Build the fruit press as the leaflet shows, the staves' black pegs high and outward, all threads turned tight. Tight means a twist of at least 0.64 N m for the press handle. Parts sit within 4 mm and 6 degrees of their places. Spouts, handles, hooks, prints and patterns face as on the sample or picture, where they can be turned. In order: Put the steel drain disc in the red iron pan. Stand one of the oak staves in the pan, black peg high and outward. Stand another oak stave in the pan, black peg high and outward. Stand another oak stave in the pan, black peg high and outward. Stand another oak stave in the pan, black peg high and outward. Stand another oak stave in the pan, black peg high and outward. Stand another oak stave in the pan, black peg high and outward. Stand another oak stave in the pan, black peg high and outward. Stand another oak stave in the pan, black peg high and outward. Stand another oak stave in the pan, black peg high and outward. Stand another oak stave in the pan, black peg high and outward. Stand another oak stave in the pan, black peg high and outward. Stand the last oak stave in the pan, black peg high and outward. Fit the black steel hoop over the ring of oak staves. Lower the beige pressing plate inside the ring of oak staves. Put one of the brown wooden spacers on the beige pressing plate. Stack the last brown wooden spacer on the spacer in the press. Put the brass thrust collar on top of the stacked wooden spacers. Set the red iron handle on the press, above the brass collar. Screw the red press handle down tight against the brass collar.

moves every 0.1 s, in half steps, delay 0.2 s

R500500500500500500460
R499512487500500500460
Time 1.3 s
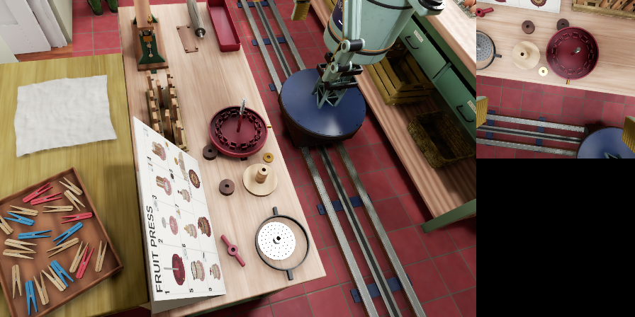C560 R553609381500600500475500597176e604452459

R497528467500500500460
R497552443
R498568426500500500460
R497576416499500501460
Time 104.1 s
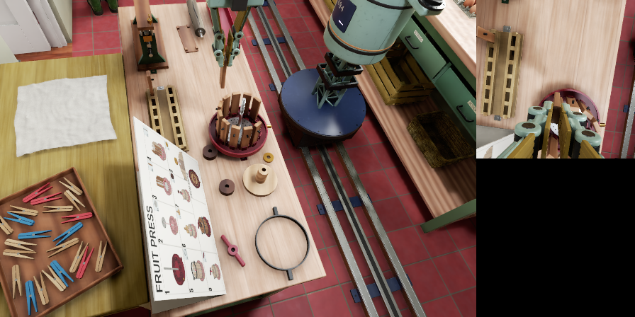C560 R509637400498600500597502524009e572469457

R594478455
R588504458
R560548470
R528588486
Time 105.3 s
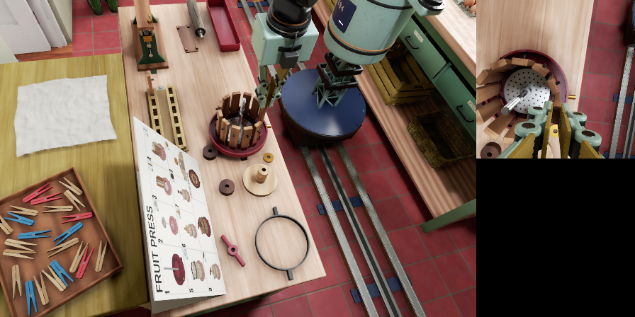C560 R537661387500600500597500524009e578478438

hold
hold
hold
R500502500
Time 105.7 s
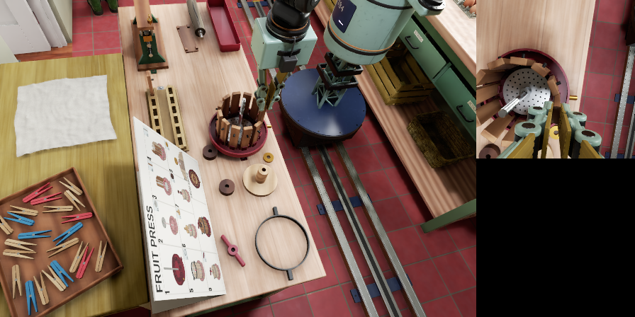C560 R537662387500600500597500524009e577479438

R499504501
R497508500
R497510500
R500512500
R500510500
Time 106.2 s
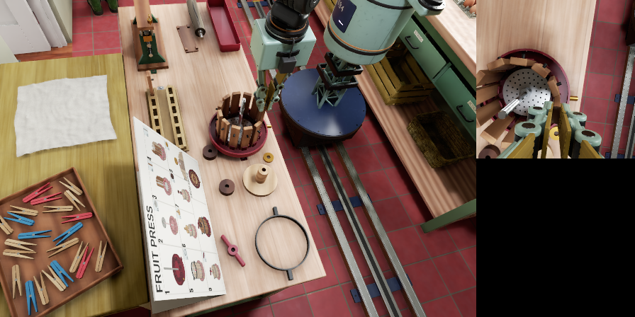C560 R537664387500600500597500524009e577480437

R500510500
R500510500
R500512500
R500512500
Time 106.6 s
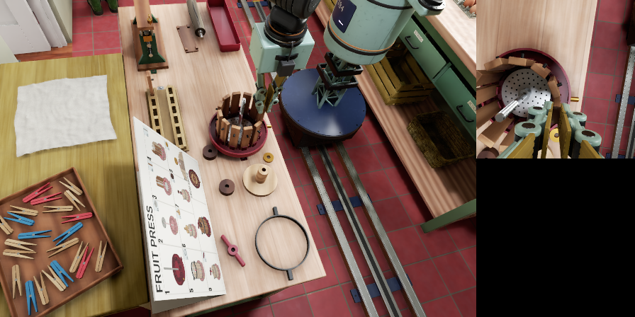C560 R537666387500600500597500524009e576481436

R500510500
hold
hold
R500500500500500500515
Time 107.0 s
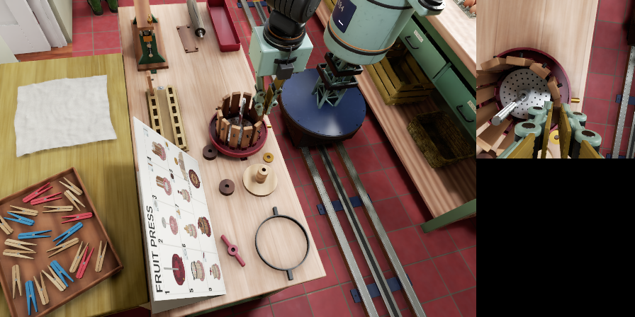C560 R537668387500600500597500524009e575483435

hold
hold
hold
hold
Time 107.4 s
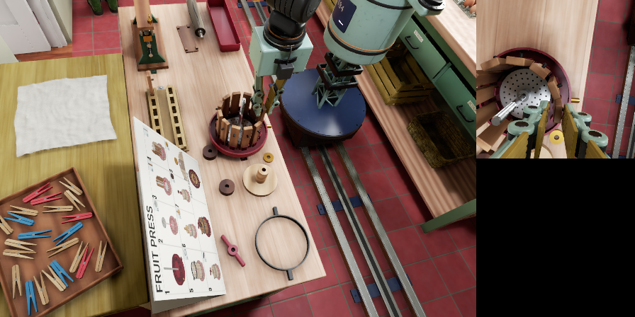C560 R537668387500600500597500524025e575483435

hold
hold
R500474500
R497444503
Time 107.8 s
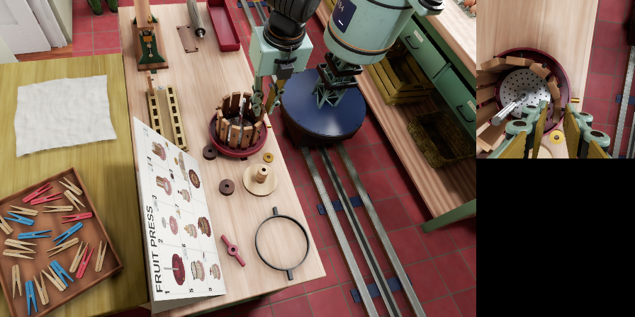C560 R537668387500600500597500524025e575483435

R485414513
R466410525
R440430541
R419458557
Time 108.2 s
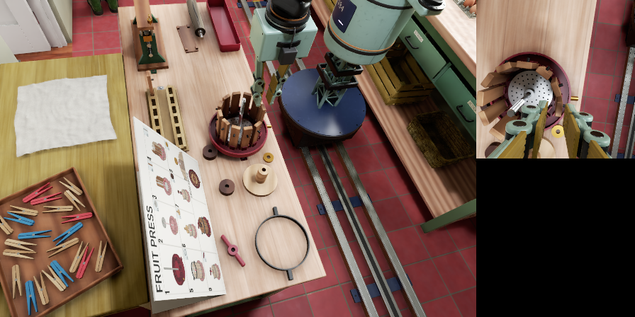C560 R535656388499600500597501524025e578476440

R406490563
R403508566
R399518559
R395520554
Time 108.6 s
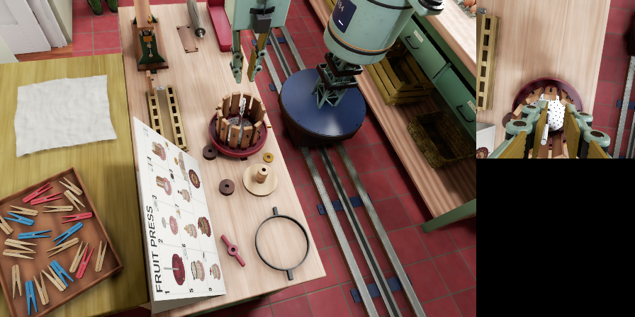C560 R518648400501600499597500524025e573471452

R393520546
R390520540
R388522531
R387520527
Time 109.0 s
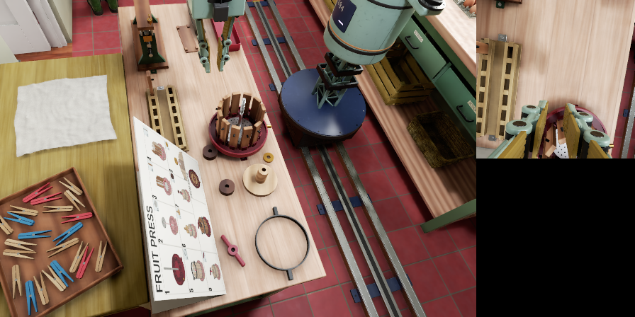C560 R497652410502600499597499524025e559477458

R386520523
R386520520
R385522515500502506500
R388524513
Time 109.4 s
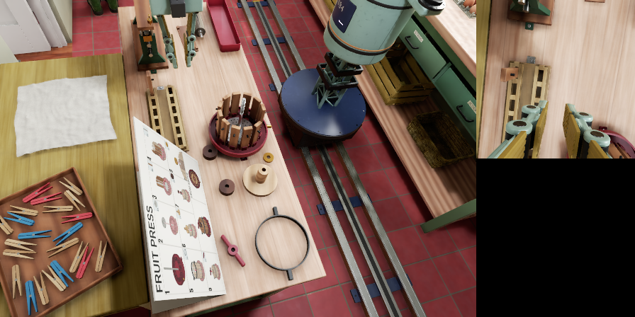C560 R474656416502600500597498524025e545488461

R409528510
R437532505
R466530501
R484522501
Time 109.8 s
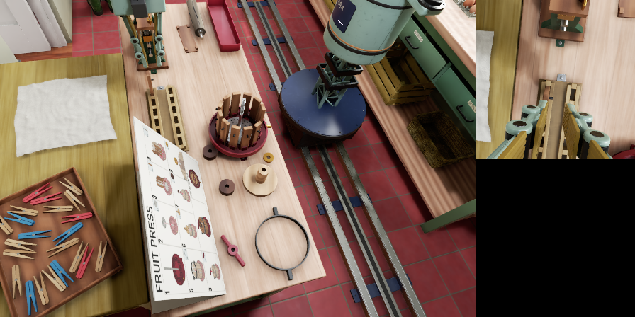C560 R453661418502600500597498523025e533500463

R497512500
R499506499
hold
hold
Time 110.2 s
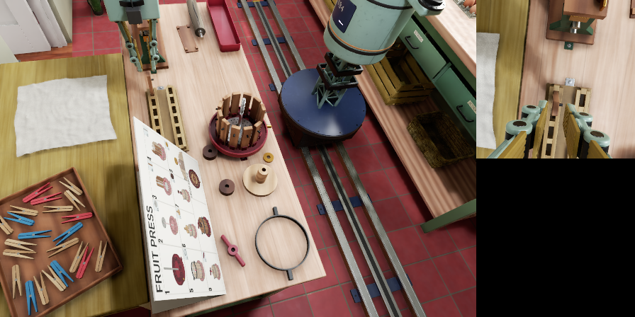C560 R450665419500600500597500523025e529505463

hold
R501516501
R501532501
R500542500
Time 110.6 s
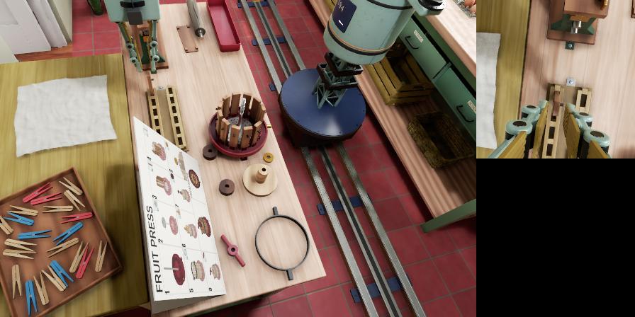C560 R450665418500600500597500523025e530505463

R500536500
R500528500
R500518500500500500476
R500510500
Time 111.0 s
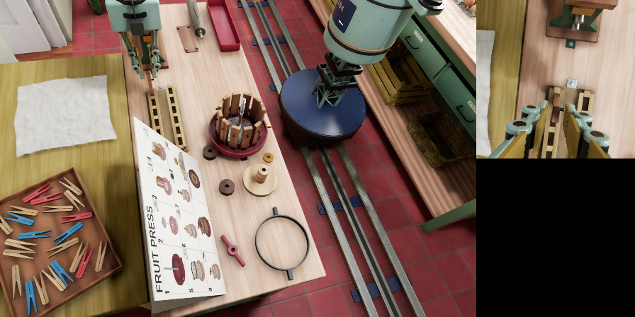C560 R450673419500600500597500523025e527509462

R500506500
hold
hold
hold
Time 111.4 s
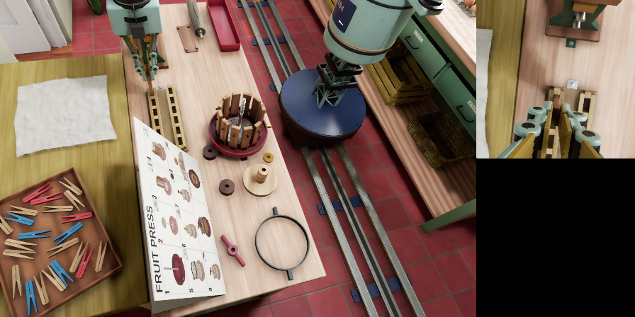C560 R450675418500600500597500523009e526511461

hold
R500474500
R504446499
R525422488500504500500
R548424478500510500500
R571432468501512499500
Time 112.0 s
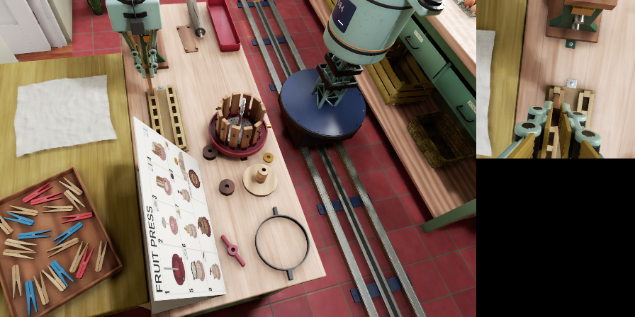C560 R451669418500600500597501523009e528507462

R583442463503510497500
R587450459502510496500
R587450459502512496500
R588448461500512497500
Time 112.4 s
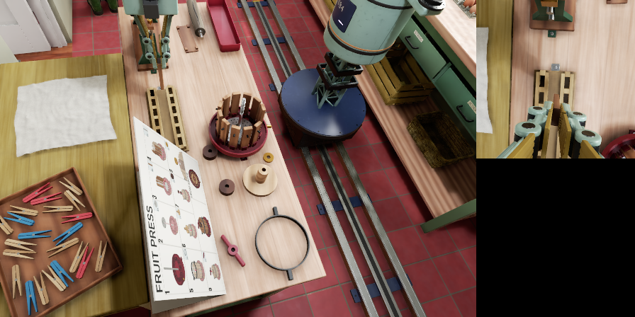C560 R464655413498600499599502516009e540493461

R590448459500510497500
R588448460502510496500
R587448459500510494500
R587450459500512494500
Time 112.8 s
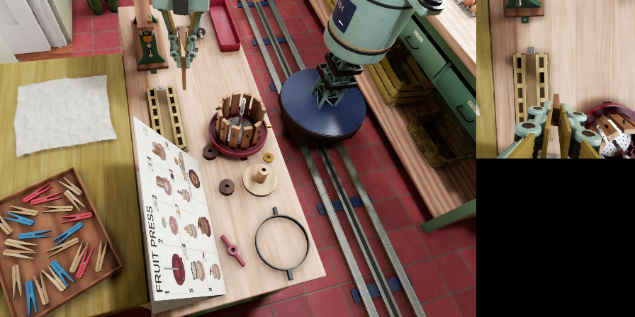C560 R482645404498600500600502508009e554481458

R590450459500512497500
R590450459500510497500
R588448460500510497500
R587450459500510494500
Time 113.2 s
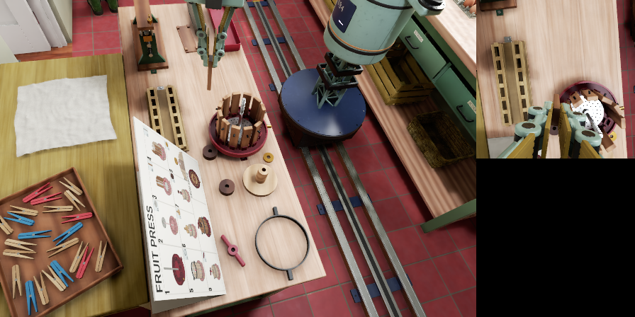C560 R500634396498600500600502499009e568472456

R590456459500512494500
R593470456500512497500
R594490458500510497500
R580530463500510497500
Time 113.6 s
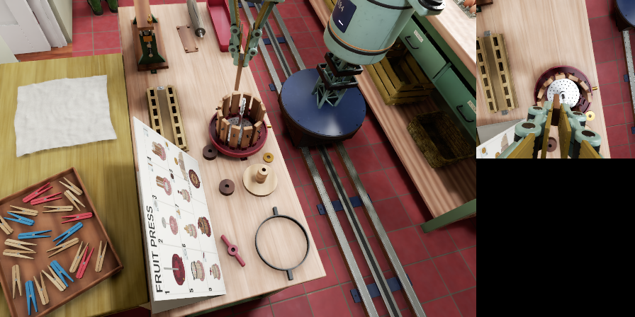C560 R519624388499600500600501491009e581464455

R558568472499510496500
R532598482499512496500
R513606494497512497500
R501610499497512500500
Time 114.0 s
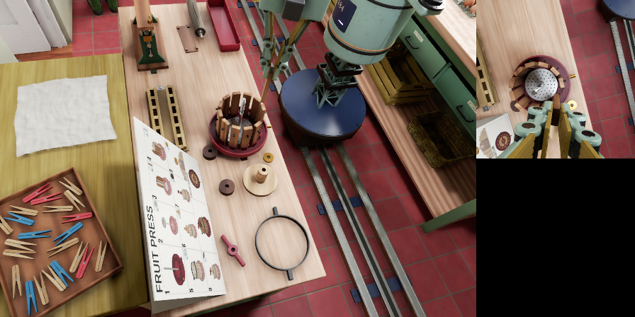C560 R535628380499600501599501484009e589464449

R499608501497510500500
R499592501499508501500
R499572501499506501500
R500546500
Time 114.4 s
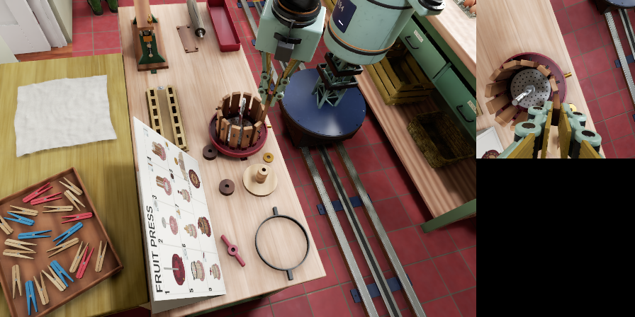C560 R537650379500600501597500476009e582475439

R500528500
R500512500
R500506500
hold
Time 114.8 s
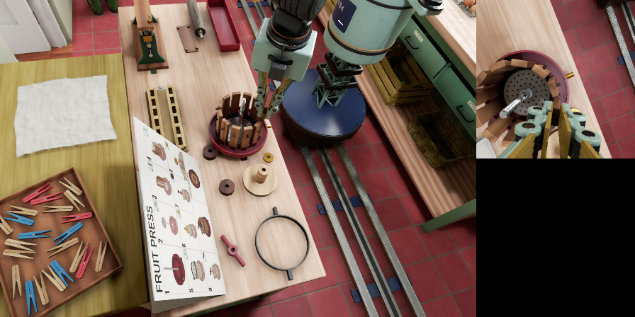C560 R537662379500600500596500473009e578481434

hold
hold
R501502501
R501504501
R501508501
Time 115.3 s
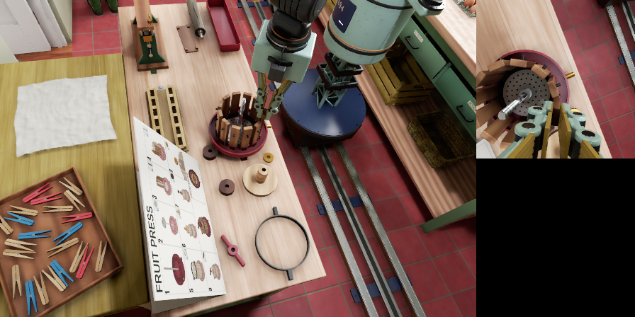C560 R537663379500600500596500473009e578482434

R500510500
R500510500
R500510500
R500512500
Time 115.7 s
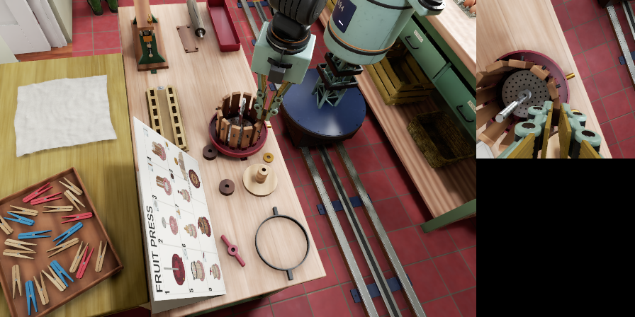C560 R537664380500600500596500473009e577482433

R500512500
R500512500
R500510500
R500508500
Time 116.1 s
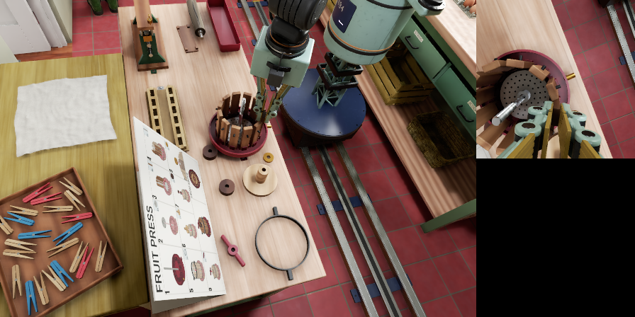C560 R537667380500600500596500473009e577484432

hold
hold
R500500500500500500515
hold
hold
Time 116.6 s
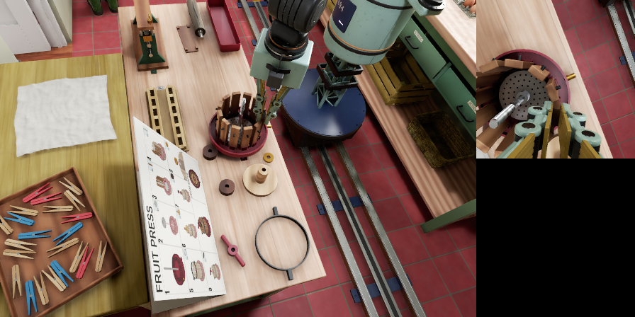C560 R537668380500600500596500473009e576485432

hold
hold
hold
hold
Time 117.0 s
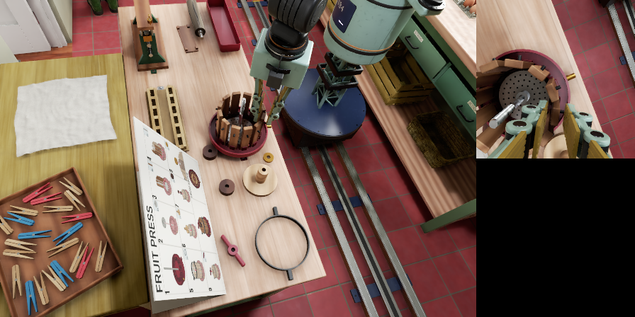C560 R537668380500600500596500473025e576485432

R499474499
R498450491500500500540
R496456460500498500540
R495488426500496500540
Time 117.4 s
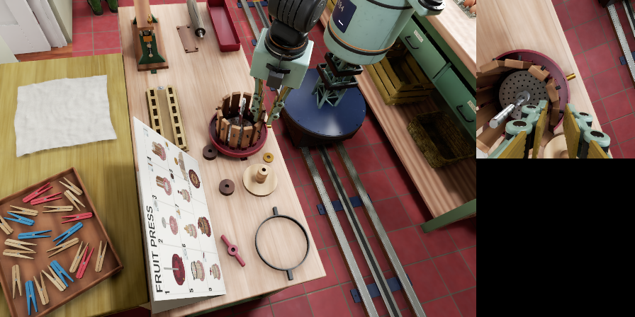C560 R537667380500600500596500473025e577484432

R493518403501496499540
R495526402500496500540
R496534401499496501540
R501534400499496501540
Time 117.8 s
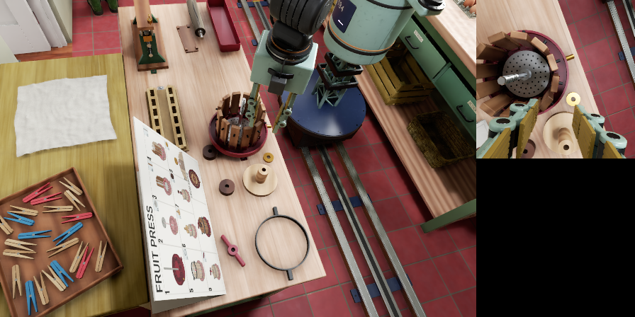C560 R536662367500600500597500475059e579486428

R506532400497496500540
R511534399496496501540
R516534402496496501540
R520534403496496501540
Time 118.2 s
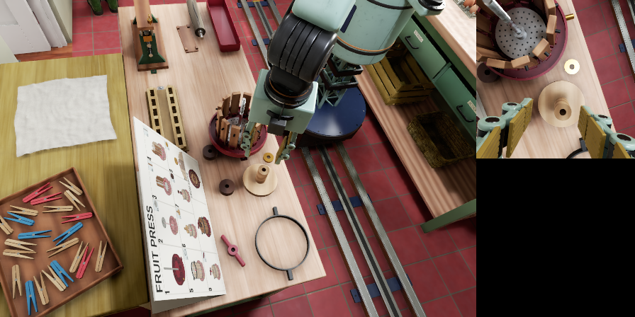C560 R536668346501600502597500478075e579500416

R526534404496496501540
R530534405496496501540
R537534407496496501538
R540536410
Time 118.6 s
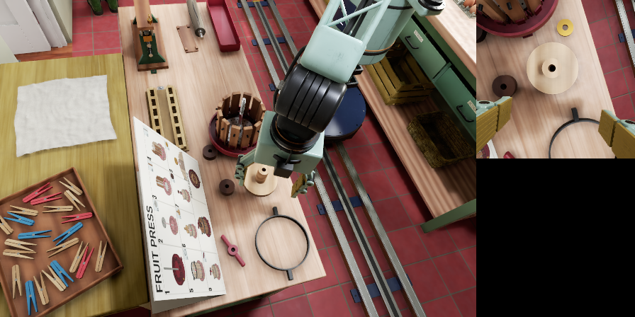C560 R540674326501600502598500480132e582514404

R542544416494496503500
R539556424
R530564446496496501500
R517560468
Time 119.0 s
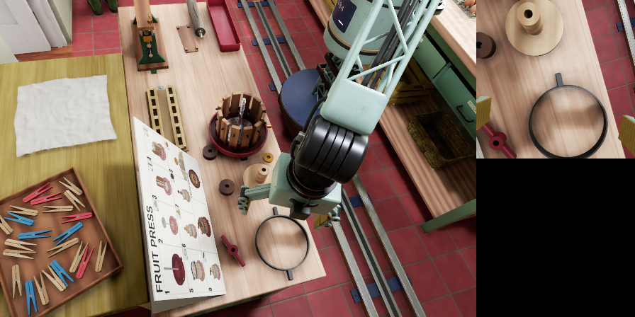C560 R548681308500600502598500483170e587528394

R508544485494496500500
R503528494
R500514500
hold
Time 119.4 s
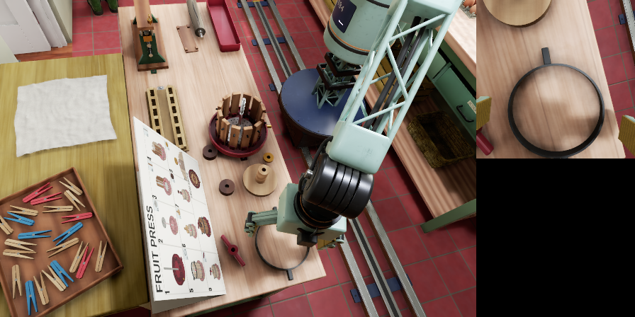C560 R552693300500600501599500485170e590541388

R500502500
R500500500500500500500
hold
hold
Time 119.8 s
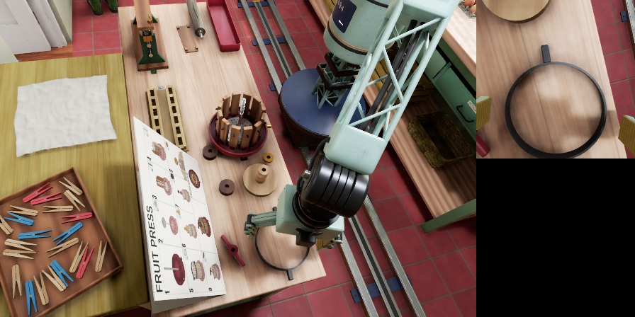C560 R552695300500600500599500486170e589541388

R500508500
R500516500500498500500
R500522500
R500520500
